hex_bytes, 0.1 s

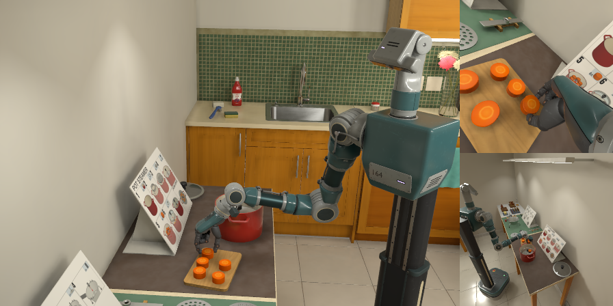R -65 872 1389, 4 99 -10, -99 3 -15, 21, tips 15 22 124, 15 72 125, 7 44 71, -10 40 63, -21 39 57. Base. Camera 912, 1 34 94, 100 -2 0

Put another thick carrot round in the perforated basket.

80A8057847ED7F77E2EF8800800800800800800800800800800800800800800800800800800
